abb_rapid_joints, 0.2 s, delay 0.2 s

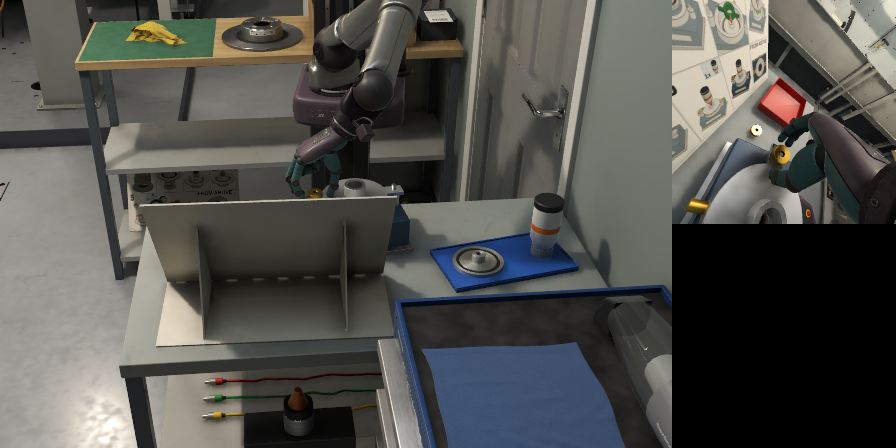R joints -38 52 -49 68 0 67 84, 650 7 125, 0 -1 -100, 18 -98 0, 42, tips 15 18 125, 24 75 125, 7 75 125, -10 41 66, -21 39 59. Torso joints 645. Base. Camera 2093 168 958, -84 -7 -53, -8 100 0
MoveAbsJ [-37.5,52.5,-49.0,68.3,-0.2,66.6,83.8], vmax, fine, tool0;
g_MoveTo 42.0;
Set_thumb [14.9,18.2,124.5];
Set_index [24.0,75.1,125.0];
Set_middle [6.6,75.4,125.3];
Set_ring [-10.0,40.6,65.8];
Set_little [-21.1,39.3,59.5];
Set_torso [644.6];
Set_base [0.0,0.0,0.0];

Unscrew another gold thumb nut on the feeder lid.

MoveAbsJ [-37.3,52.6,-49.0,67.9,-0.1,66.9,83.7], vmax, fine, tool0;
g_MoveTo 31.3;
Set_thumb [14.9,24.3,124.5];
Set_index [24.0,71.1,125.0];
Set_middle [6.6,70.4,125.2];
Set_little [-21.3,39.3,58.9];
Set_base [-0.1,0.0,0.0];
